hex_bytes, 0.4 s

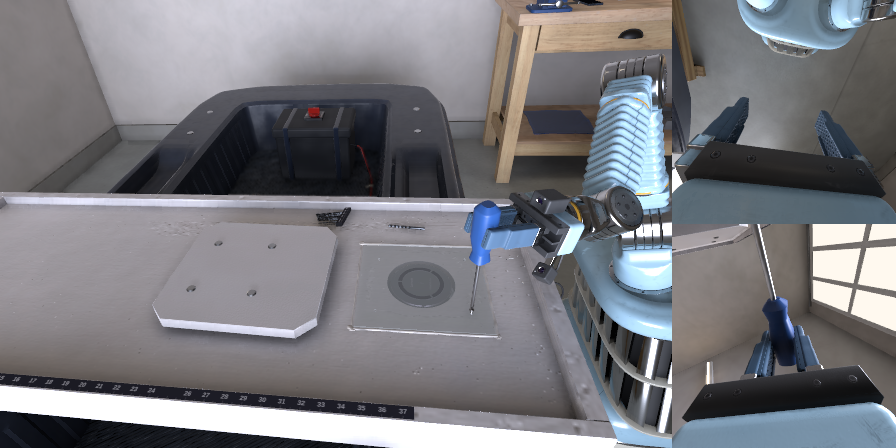R 173 355 456, -92 -18 -33, 34 1 -94, 29. L 799 337 517, 0 100 0, 99 0 -13, 94. Camera 1298, -4 59 81, 100 7 0

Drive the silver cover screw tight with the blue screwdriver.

7F88007F6BB57F5741FFF7FC803802800800800000
